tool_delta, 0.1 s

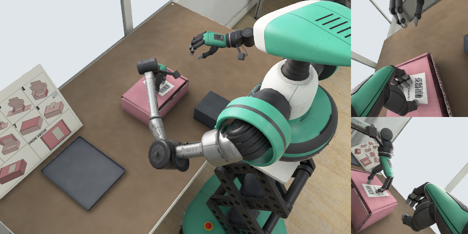R 115 997 1063, -59 81 5, -81 -59 5, 23, tips 15 27 124, 21 66 125, 4 66 125, -13 66 121, -28 68 109. L -37 1072 950, -3 100 -5, -28 -5 -96, 39, tips 15 -21 125, 21 -76 126, 4 -74 126, -12 -73 121, -28 -75 109. Base. Camera 1164, 2 80 59, 100 -3 0

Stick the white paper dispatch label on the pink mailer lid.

R482498489502506496499t500500500l500500500 L520508506498501501499t500500500i500502499m501500500r500500500l500500500
